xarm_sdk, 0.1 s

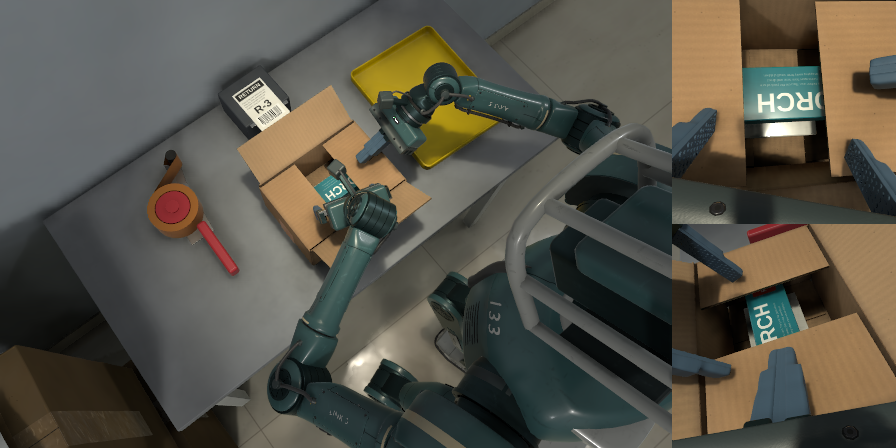R 462 -150 879, 28 71 -64, 93 -37 1, 0. L 436 -58 865, 44 -24 -87, -49 -87 -1, 110. Base. Camera 204 263 1906, 20 -25 -95, -79 -61 -1
right.set_servo_cartesian([461.8, -149.5, 879.2, 179.5, -50.0, 68.9])
right.set_gripper_position(0)
left.set_servo_cartesian([436.4, -58.0, 864.5, -179.2, -30.0, -30.0])
left.set_gripper_position(850)
base.move(0.0, 0.0, 0.0)

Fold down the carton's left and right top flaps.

right.set_servo_cartesian([499.6, -159.8, 912.2, 179.0, -48.3, 72.5])
right.set_gripper_position(2)
left.set_servo_cartesian([435.6, -58.8, 859.9, -179.8, -29.6, -29.9])
base.move(0.0, -0.1, 0.0)
